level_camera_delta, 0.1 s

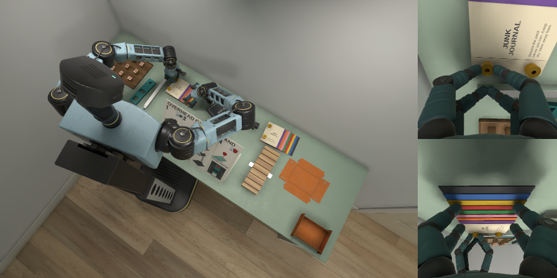R -125 1219 647, -49 82 31, -54 0 -84, 76, tips 19 -46 131, 19 46 131, -19 46 131, -19 -46 131. L -231 1213 759, -7 100 4, -52 0 -86, 14, tips 19 15 130, 19 -15 131, -19 -5 127, -19 5 127. Base. Camera 2009, -2 95 30, 100 2 0

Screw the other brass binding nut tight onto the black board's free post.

R500506500500500500498t500500500i500498501m500501500r500500500 L509501508500572500486t500485494i500525488m500514492r500486493
